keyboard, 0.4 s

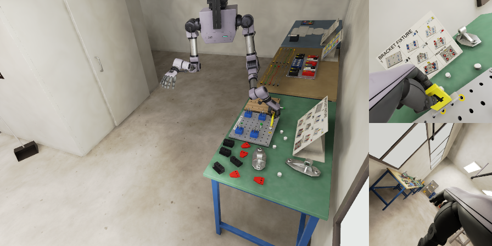R -213 747 1472, -32 84 -44, -29 -53 -80, 96, tips 15 -12 123, 26 105 124, 5 106 125, -16 106 122, -40 102 103. L 547 1034 1343, 0 100 0, -86 0 50, 6, tips 15 -38 124, 21 -59 125, 5 -59 125, -12 -43 56, -28 -39 51. Base. Camera 1152, -8 60 80, 99 13 0

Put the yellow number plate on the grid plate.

L> a3 f8 s9 x6
